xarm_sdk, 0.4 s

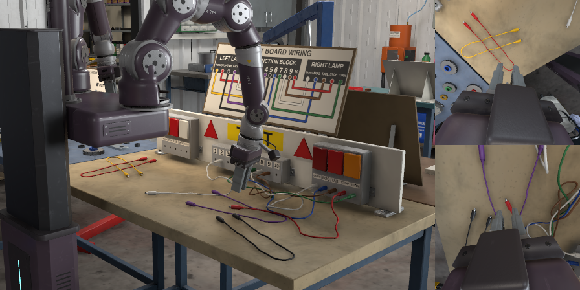R 360 -213 73, -6 23 -97, 96 30 1, 21. L 329 374 260, 9 -11 -99, -71 -71 1, 21. Base. Camera -748 -1298 530, 67 71 -21, 73 -69 0
right.set_servo_cartesian([360.1, -212.5, 73.0, 179.7, -13.7, 107.3])
right.set_gripper_position(190)
left.set_servo_cartesian([328.7, 374.2, 260.2, 179.5, -8.1, -45.0])
left.set_gripper_position(191)
base.move(0.0, 0.0, 0.0)

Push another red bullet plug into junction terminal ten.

right.set_servo_cartesian([362.5, -212.0, 63.3, 179.9, -14.2, 113.0])
left.set_servo_cartesian([328.7, 374.2, 260.3, 179.5, -8.1, -45.0])
